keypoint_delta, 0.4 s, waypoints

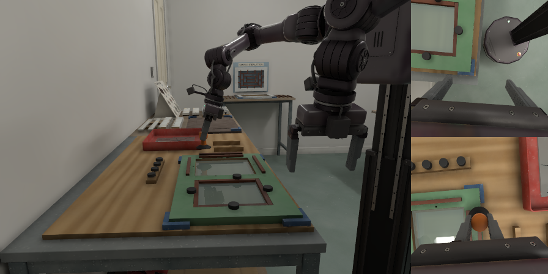R -13 226 977, -29 96 -1, -2 1 100, 30. L 229 186 530, 0 98 20, 100 0 2, 110. Camera 330, 0 23 97, 100 2 0

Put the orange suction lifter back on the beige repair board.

R466511565499501531500500471 L500500500
